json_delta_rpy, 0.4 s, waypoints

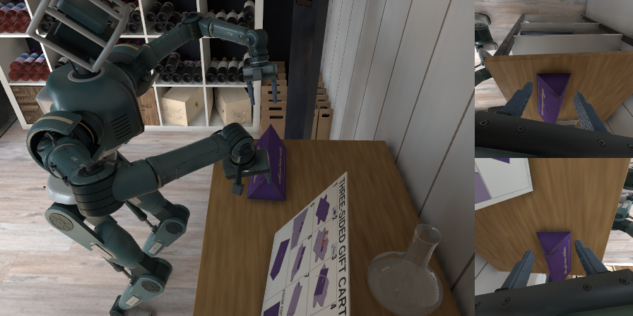R 528 -160 149, 16 37 -92, -96 -14 -22, 70. L 511 251 151, 19 -36 -91, 97 -7 22, 70. Base. Camera 608 -882 834, -13 76 -64, 99 16 -1

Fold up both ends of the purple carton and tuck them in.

{"done": true}
